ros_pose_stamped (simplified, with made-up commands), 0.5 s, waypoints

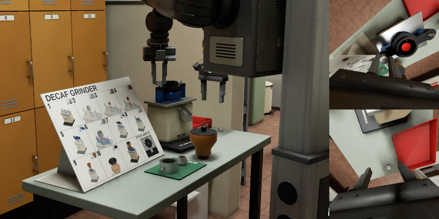R 503 -245 152, 0 0 -100, 98 18 0, 73. L 512 20 247, 0 0 -100, -51 -86 0, 24. Base. Camera -813 1095 510, 75 -62 -21, -64 -77 0
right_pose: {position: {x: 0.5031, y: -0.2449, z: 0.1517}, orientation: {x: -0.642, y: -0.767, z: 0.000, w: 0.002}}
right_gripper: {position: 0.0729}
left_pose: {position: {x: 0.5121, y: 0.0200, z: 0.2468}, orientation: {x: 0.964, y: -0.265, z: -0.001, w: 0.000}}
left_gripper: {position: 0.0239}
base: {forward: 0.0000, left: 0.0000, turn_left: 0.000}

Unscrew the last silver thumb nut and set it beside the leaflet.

right_pose: {position: {x: 0.5051, y: -0.2224, z: 0.2000}, orientation: {x: -0.642, y: -0.767, z: 0.001, w: 0.002}}
left_pose: {position: {x: 0.5053, y: 0.0284, z: 0.2690}, orientation: {x: 0.952, y: -0.307, z: -0.002, w: 0.000}}
left_gripper: {position: 0.0141}
